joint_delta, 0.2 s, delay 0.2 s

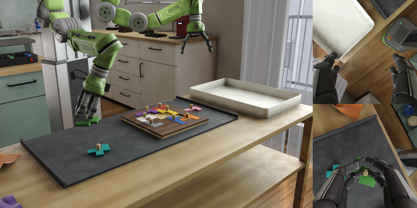R joints 16 -29 90 30 114 126 -25, 383 -379 105, -28 -30 -91, -79 61 4, 0, tips 18 -4 146, 18 8 146, -18 14 147, -18 -11 147. L joints 38 -29 88 56 125 150 115, 400 408 216, 9 -7 -99, -85 -52 -4, 126, tips 18 74 147, 18 -74 147, -18 -74 147, -18 74 147. Torso joints 783. Base. Camera 1186 -1064 484, -55 77 -32, 82 58 -2

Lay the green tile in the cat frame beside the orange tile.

R408474511514507461434500t500503498i500495499m500493498r500508497 B500500500
